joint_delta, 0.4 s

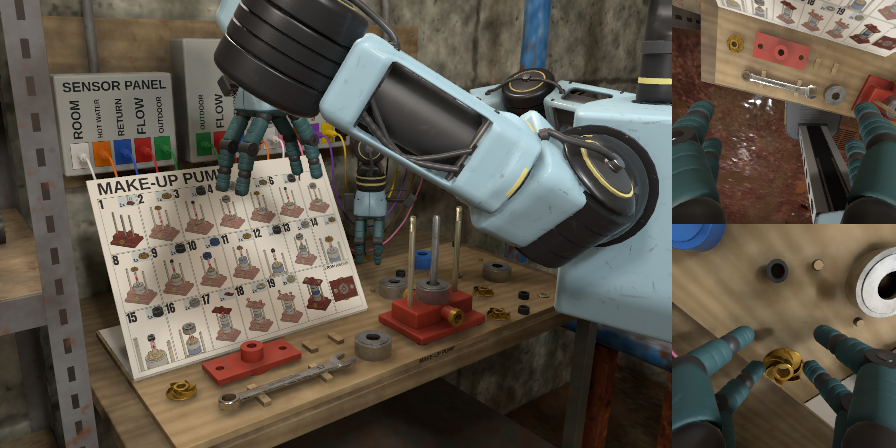R joints 103 19 -126 60 -62 70 88, 597 -166 64, 0 0 -100, -56 83 0, 48, tips 18 -32 131, 19 32 131, -19 25 133, -19 -26 134. L joints 136 48 -115 97 -60 98 -46, 455 233 307, 0 0 -100, 0 -100 0, 112, tips 19 66 131, 19 -66 131, -19 -66 131, -19 66 131. Torso joints 647. Base. Camera -110 757 464, 63 -73 -28, -76 -65 0

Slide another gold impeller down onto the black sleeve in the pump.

R617598561750456555177501t500500500i500500499m500486497r500515497 L500500500499500500500500 B500500500
